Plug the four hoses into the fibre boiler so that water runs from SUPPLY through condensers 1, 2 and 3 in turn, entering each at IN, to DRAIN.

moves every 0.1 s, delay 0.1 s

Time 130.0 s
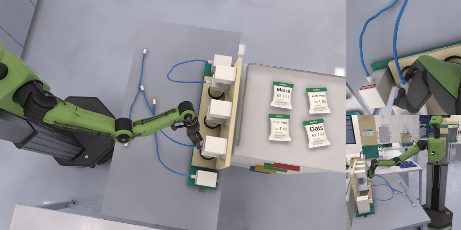C577 R530840286546529416489596527009t520530607i518563608m506546562r490543556e445812303

Ri500503500m500500506r500499505
Rm500500506r500499505
R499499501m500499505r500499505
R495497508m500499504r500499504
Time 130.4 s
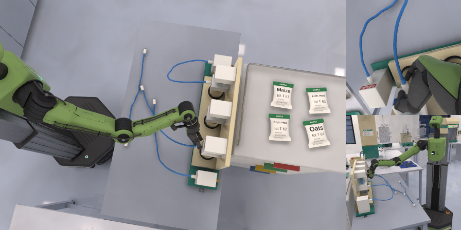C577 R530840286546529416489596527015t518526607i517568608m506545570r490542562e445812303

R489495515
R481492519499500500500m500500501
R476489520499501498500m500500501
R475488518500504492500
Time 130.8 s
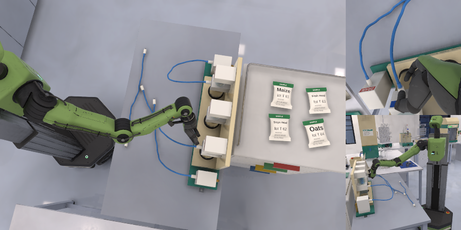C577 R525838292546528416489596526015t518526607i518567608m506544573r490541566e444814303

R476488515502506487500
R481489512504507484500
R486490510505508483500
R487491509507507483500
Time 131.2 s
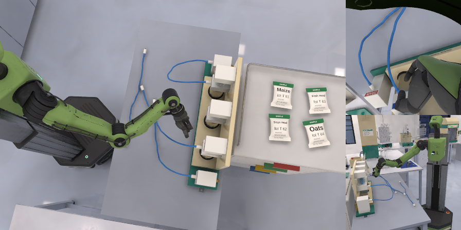C577 R516833299545523414507596529015t518526607i518567608m506544574r490541566e439819298

R486492510507507484500
R485492511508506484500
R484492512509505484500
R483493513510505484500
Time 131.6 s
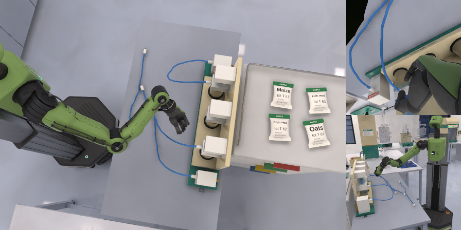C577 R510829303541521412533587537015t518526607i518567608m506544574r490541566e436821293

R482494513511504485500
R481495514512504486500
R479495515513503486500
R477495515514503487500
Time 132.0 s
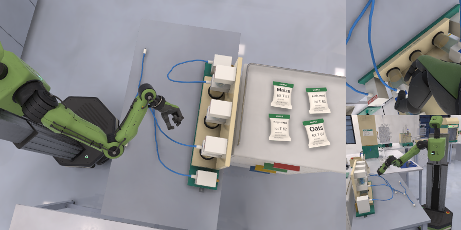C577 R502827309542526413554570547015t518526607i518567608m506544574r490541566e432822287

R476495515514502488500
R476496515515502489500
R474496515516501489500
R472496515517501490500
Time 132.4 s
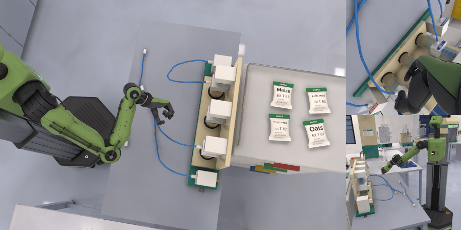C577 R492825316545536418567547557015t518526607i518567608m506544574r490541566e428823282

R473497514516501492500
R484498508510500496500
R495500503
hold
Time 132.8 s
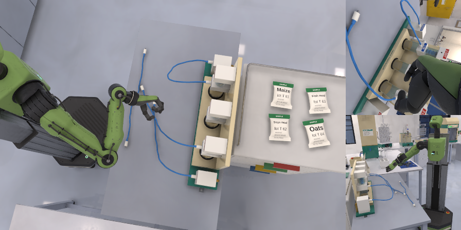C577 R482824322549547427572526565015t518526607i518567608m506544574r490541566e425822277

hold
R500499500
hold
hold
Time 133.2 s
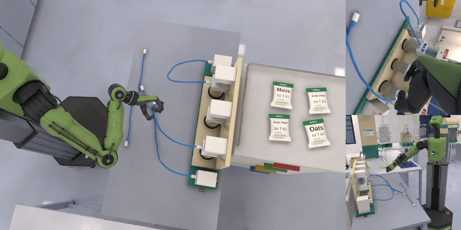C577 R482825322549547427572526565015t518526607i518567608m506544574r490541566e425823277

R500499500
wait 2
R499500500
hold
B500500503
B500500512
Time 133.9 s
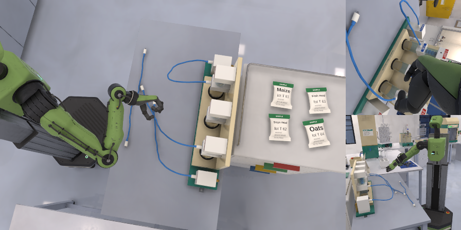C577 R482824322549547427572526565015t518526607i518567608m506544574r490541566e426823278

B500500526
B500500539
R500500502 B500500550
B500500560
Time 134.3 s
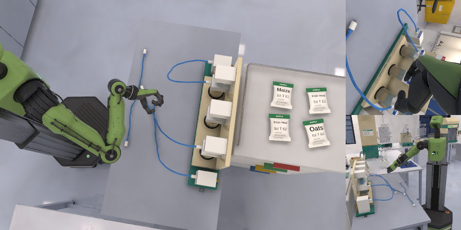C577 R482824332554547430567526570015t518526607i518567608m506544574r490541566e429823284

R500499501 B500500568
B500500573
R500500501 B500500576
B500500576
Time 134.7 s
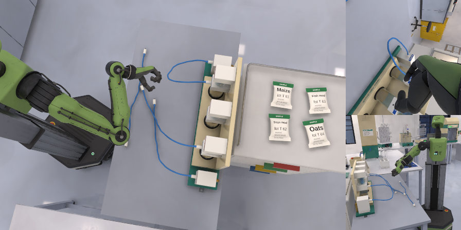C577 R481824362567547442552526581015t518526607i518567608m506544574r490541566e438823305

B500500574
B500500570
B500500564
B500500555
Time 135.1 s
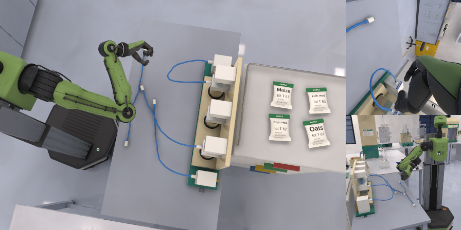C577 R472824394578547458533526591015t518526607i518567608m506544574r490541566e443823329

B500500545
R500500499 B500500532
B500500519
B502500507
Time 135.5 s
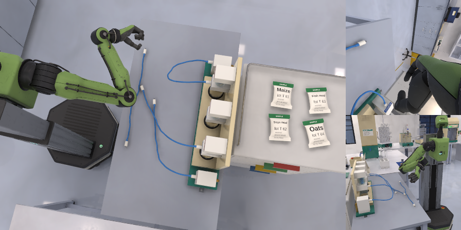C577 R463824413583547469520526594015t518526607i518567608m506544574r490541566e443823345

R500500499 B509500501
B522500499
B536500499
B547500499
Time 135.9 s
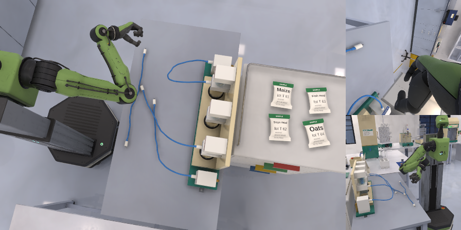C577 R463824418583547471519526595015t518526607i518567608m506544574r490541566e444823350

B556500499
B561500499
B563500499
B560500499
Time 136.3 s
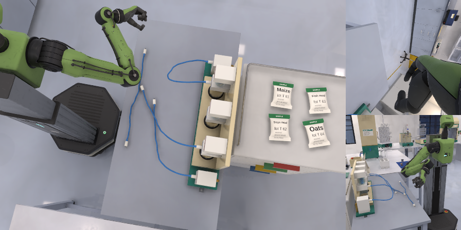C577 R467824441583547471519526595015t518526607i518567608m506544574r490541566e448823372

B555500499
B547500499
B536500500
B522500500
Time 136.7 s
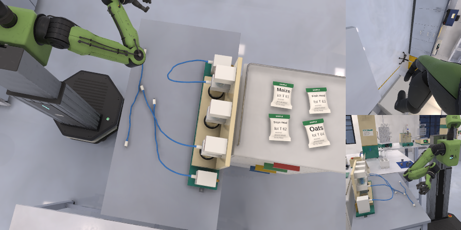C577 R472825465583547470519526595015t518526607i518567608m506544574r490541566e453823395

B509500499
B501500495
B499500487
B499500478
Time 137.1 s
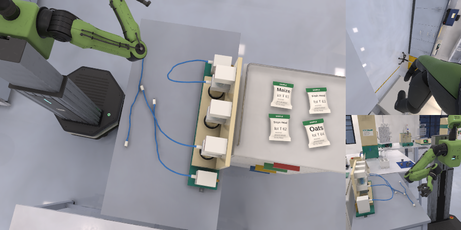C577 R474824469583547470520526594015t518526607i518567608m506544574r490541566e454823401

B500500469
R501500499 B500500461
B500500452
B500500445
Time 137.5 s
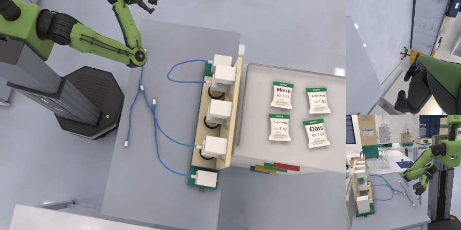C577 R480825458580547463528526592015t518526607i518567608m506544574r490541566e454823390

R500499500501500500500 B500500439
R500500500 B500500434
B500500429
B500500424
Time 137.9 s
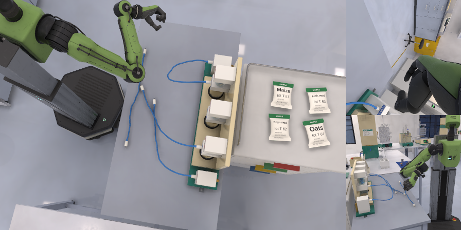C577 R489824432572547449544525586015t518526607i518567608m506544574r490541566e452822370

B500500421
B500500419
B500500417
B500500416
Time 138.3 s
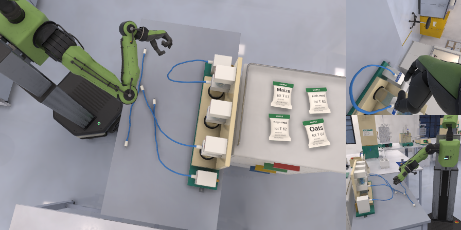C577 R493825397558547434563525574015t518526607i518567608m506544574r490541566e443822345

B500500417
B500500419
B500500422
B500500425
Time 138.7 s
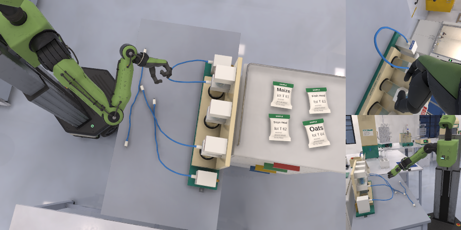C577 R489825359540547422579525556015t518526607i518567608m506544574r490541566e428822322

B500500429
B500500434
B500500441
B500500447
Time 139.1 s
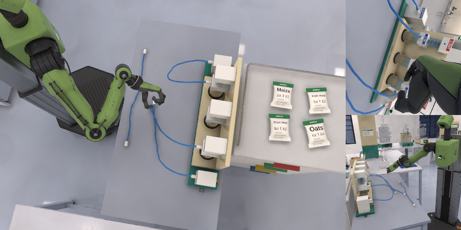C577 R479825329523547415589525538015t518526607i518567608m506544574r490541566e411822305

B500500454
B500500462
R500499501 B500500471
B500500480
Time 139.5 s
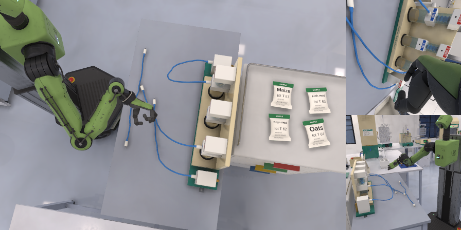C577 R468825310510547412594525525015t518526607i518567608m506544574r490541566e397822296

B500500488
R501500501
hold
hold
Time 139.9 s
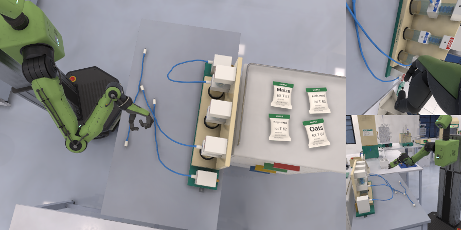C577 R464824305507547412594525521015t518526607i518567608m506544574r490541566e393823294

hold
hold
R500503500e500504500
R500511500e500511500
R500519500e500519500
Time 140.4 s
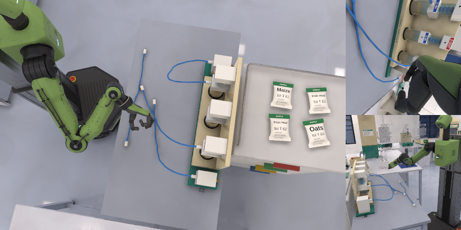C577 R465825305507547412594525521015t518526607i518567608m506544574r490541566e394823294

R500525501e499523500
R500527501e498524500
R500526501e498523500
R500523500e499522500
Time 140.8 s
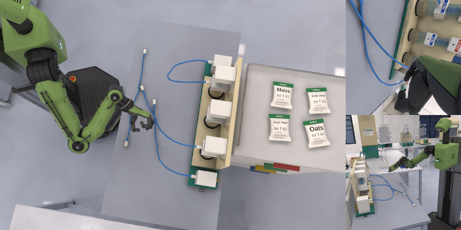C577 R465835305507548412594525521015t518526607i518567608m506544574r490541566e393832294

R500517500e503521501
R500508501
hold
hold
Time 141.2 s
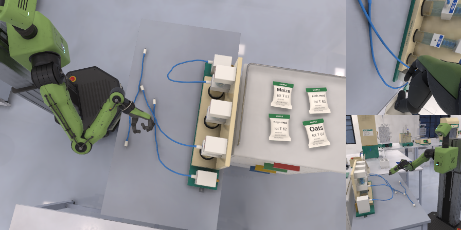C577 R465842305507547412594525521015t518526607i518567608m506544574r490541566e394841294

hold
hold
R491512497504505498500
R482523494507510495500
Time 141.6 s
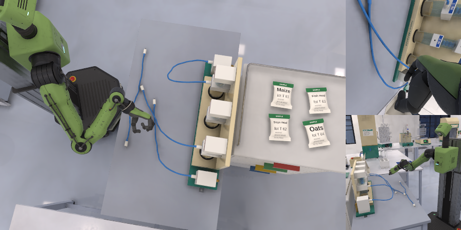C577 R465842305507548412594525521015t518526607i518567608m506544574r490541566e394840294

R478527492508512494500
R477526493508512493500
R477526494509512493500
R477525495509512493500
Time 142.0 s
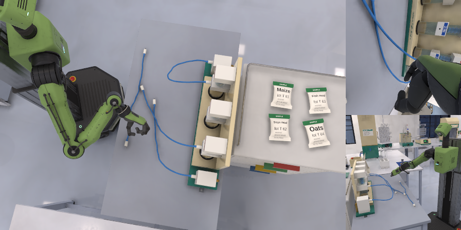C577 R456853302498557418598516508015t518526607i518567608m506544574r490541566e385835288

R476524495509512493500
R475523496509512493500
R475522496509512493500
R476520497508512494500
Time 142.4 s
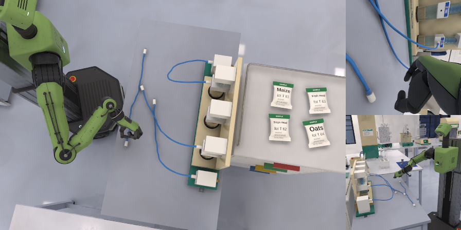C577 R445864300491567427600505492015t518526607i518567608m506544574r490541566e378826281

R485512499505507496500
R495504500502503499500
hold
R500501501
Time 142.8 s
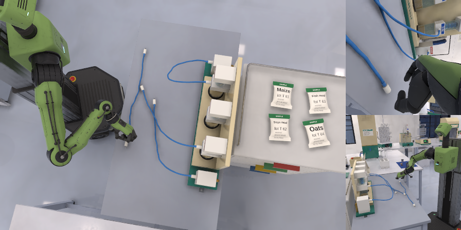C577 R438869300487573433598500481015t518526607i518567608m506544574r490541566e375821279

hold
hold
R500500500
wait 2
R500511497502499499500
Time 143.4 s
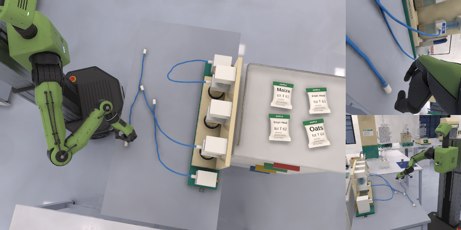C577 R438869300487573433598500481015t518526607i518567608m506544574r490541566e375822279

R500521495505498498500
R500523495505498499500
R499520497505498499500
R499517498505499499500
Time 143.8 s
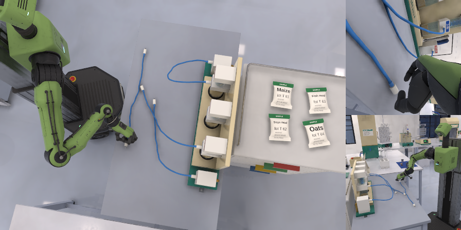C577 R438876298489577437599500483015t518526607i518567608m506544574r490541566e374817277

R499514498504499499500
R499511498503500499500
R499508499503500500500
R499505500
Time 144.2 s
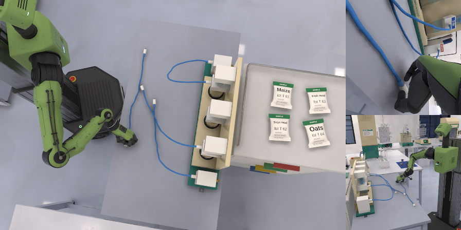C577 R438882297491581442599500484015t518526607i518567608m506544574r490541566e374814276

hold
R500501500500500500500t500505500i500495500
hold
Rt501504500
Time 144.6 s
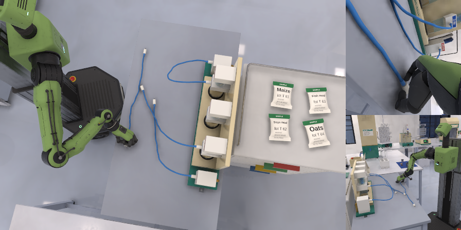C577 R438883297491582443599500484014t517527606i517568607m506544574r490541566e374814276

Rt501502500i501495500
hold
Rt500501500i500496500
Rt500502500i500496501
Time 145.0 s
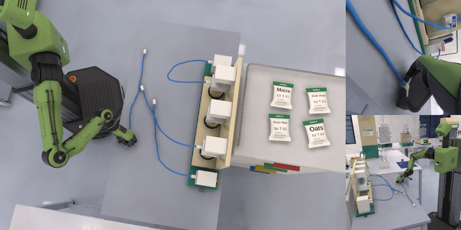C577 R438883297491582443599500484007t517531606i518563607m506544574r490541566e374814276

Rt500503500i500496501
Rt501501501
Rt501502499i501497499
R499502498t502509495i502491495m500500497r500500498
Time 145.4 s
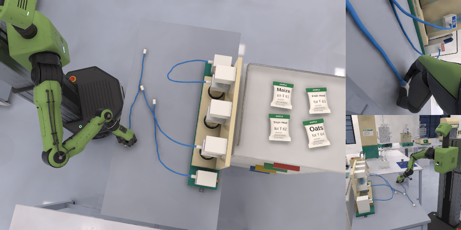C577 R438883297491582443599499484005t517533607i518561608m506544574r490541566e374814276

Rt502516491i503485491r500500497
Rt502516491i503484491m500500497
Rt502516491i503483491m500500497r500500497
Rt502516492m500500497r500500497
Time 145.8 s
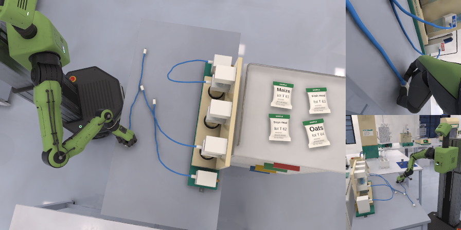C577 R438883297491582443599499484003t517534605i520560607m506544571r490541563e374814276

Rm500500497
Rt502516491m500500497r500500497
hold
Rm500500497r500501497
R501498499499500499500t503520489i505480488m500500497
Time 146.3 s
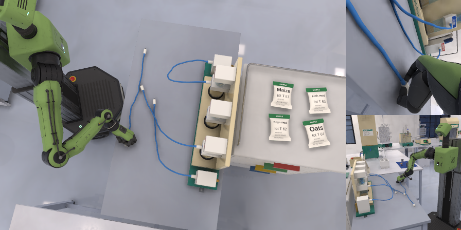C577 R438883297491582443599500484003t517534605i518560607m506544567r490541559e374814276

R505491499499499498500t503520488i505479487r500501498
R509484500498498496500m500501498r500501498
R510481503498497495500t502516491i504484490m500501498
R511479506497496495500t501512494i503488493m500501498r500501498
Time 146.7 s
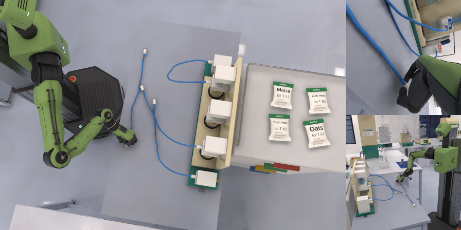C577 R440880297495581442599496486003t518534606i518560608m506544564r490542556e379808275

R513476510497495495500t501510495i502489494r500501499
R513477511496495497500
R512483512495494502500
R511488513495493505500i502488493m500500501r500500501
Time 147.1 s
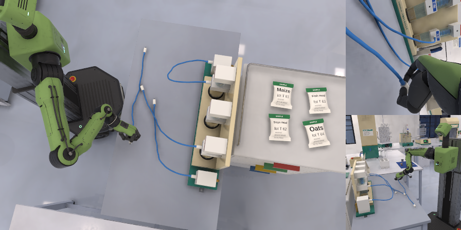C577 R446870300504578438599489493003t517534606i518560608m506545562r490543555e388798275

R514489516495492506500t502514493i503486492
R522487521494490508500t502516491i504484490
R528486525493488509500t502519489i504481487
R530485523493487510500t503521488i505480486
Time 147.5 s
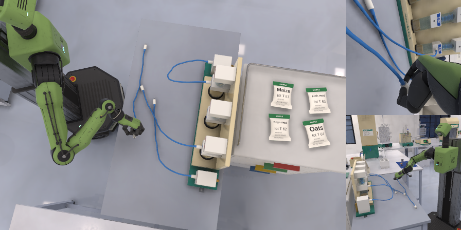C577 R452865307504574433600499505003t517534606i518560608m506545563r490543556e377829283

R531485520492487511500t503522487i505479485
R532487515492487511500t503521487
R531488511492488512500
R529488510492488512500
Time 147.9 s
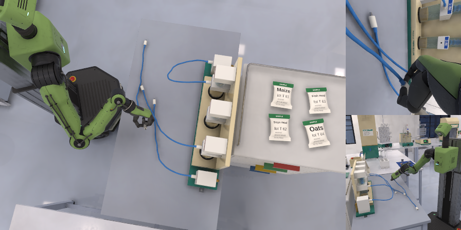C577 R466859316506568427596516523002t517535606i518559608m506545563r490543556e389851303

R528489510493487512500
R528490508493487512500
R527490507494487512500
R526491506494487512500
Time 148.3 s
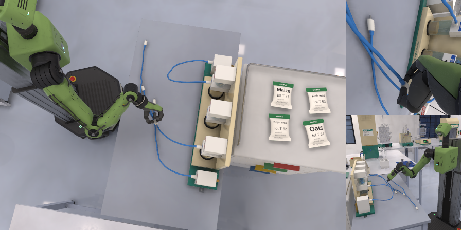C577 R478854320508561421586536537002t517535606i518560608m506545563r490543556e404854317

R525491506495487512500
R525491506495487512500
R525492505495487511500
R524492505495486511500
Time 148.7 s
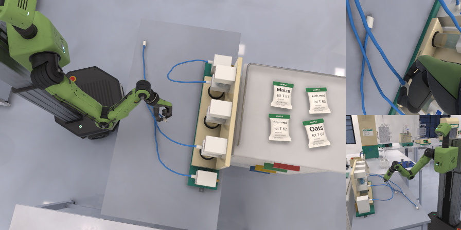C577 R490850322513557419569554548002t517535606i518560608m506545563r490543556e417851327

R522492506496486511500
R522492507496486511500
R522493507496485510500
R521493507496485510500t502518489i504480486
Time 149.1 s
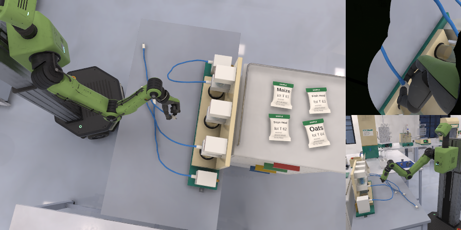C577 R500847324520554419548567557002t517535606i518560608m506545563r490543556e427846335

R520493507497485510500t503520488i505479484
R522492508497485509500t502519490i504480486
R526492508498485509500t501515493i503483489
R532493506499486507500t501511495i503486492m500500499r500501499
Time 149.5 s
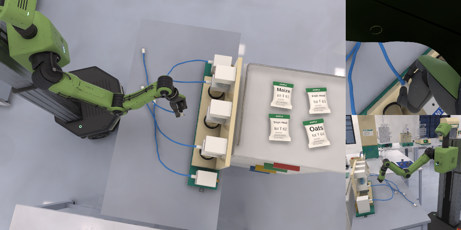C577 R509844327530554422524575562002t518535605i519560608m506545563r490543556e435838340

R536494503500489505500t501510495i502487492
R534496499502494503500t502513493i504485490
R528497498t502516492i504483489r500499501
R516498499502500499500t502518490i504481487m500500501
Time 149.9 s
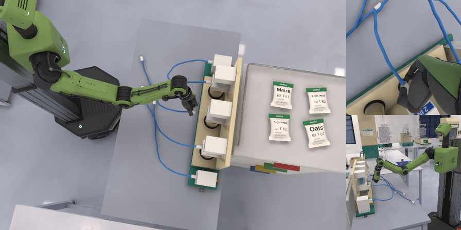C577 R524842328537558427507576564003t517535606i518559608m506545562r490544555e444825345

Rt503520489i505480485
R501500501t503519489
Rt502515493i504484489m500500499r500501499
Rt501510496i503487492
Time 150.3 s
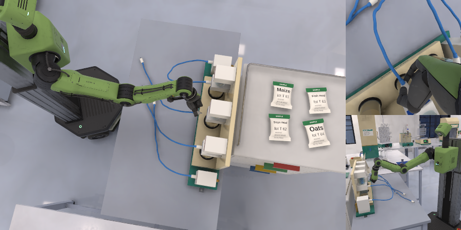C577 R528841327537559428508575565002t518535605i518559608m506545563r490543556e446821346

Rt500508497i502489493
hold
Rm500500501
hold
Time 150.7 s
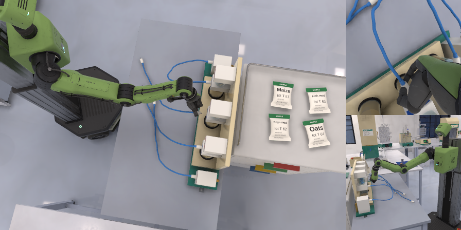C577 R528841328538559428508575565003t517534606i518559608m506545562r490544555e446821346

Rt501510496r500499501
Rt501509496
hold
hold
